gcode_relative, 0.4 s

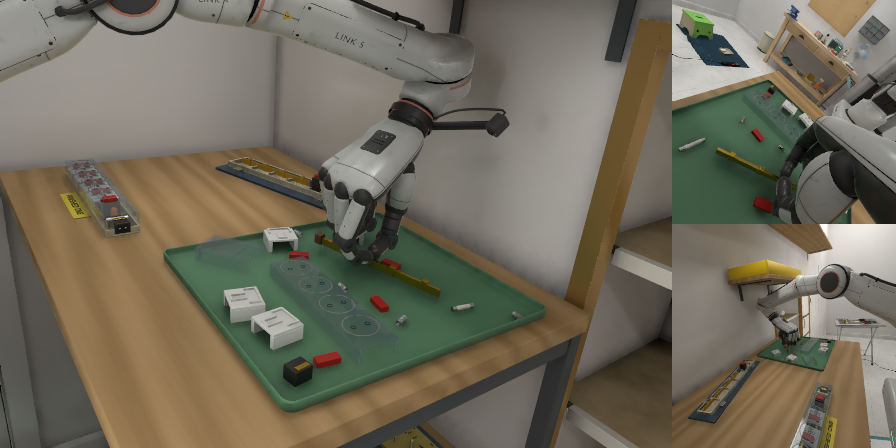R 638 -200 19, -1 1 -100, -98 -21 0, 0, tips 24 57 154, 26 77 157, 9 63 90, -14 59 81, -31 59 73. Camera 207 -762 365, 51 77 -38, 85 -53 8

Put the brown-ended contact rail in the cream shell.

G91 G1 X-0.1 Y-0.1 Z25.6 A0.0 B0.0 C0.0 S0.4
M100 (middle) 0.0 1.0 -0.6
M100 (ring) 0.4 1.7 -1.4
